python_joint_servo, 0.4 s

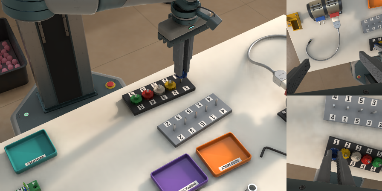R joints 92 -13 -102 80 -87 78 -97, 502 223 63, 0 0 -100, 18 -98 0, 13. L joints -28 130 25 97 124 -78 22, 555 463 309, 0 0 -100, 0 -100 0, 128. Torso joints 651. Camera 1145 -181 769, -62 28 -73, 43 90 -3
right.servo_j([1.602, -0.232, -1.781, 1.395, -1.510, 1.362, -1.699])
right.gripper.move(0.013)
left.servo_j([-0.493, 2.269, 0.438, 1.692, 2.160, -1.358, 0.381])
left.gripper.move(0.128)
torso.move(0.651)

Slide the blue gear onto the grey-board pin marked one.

right.servo_j([1.617, -0.243, -1.751, 1.248, -1.472, 1.404, -1.838])
right.gripper.move(0.000)
left.servo_j([-0.495, 2.270, 0.439, 1.691, 2.160, -1.357, 0.380])
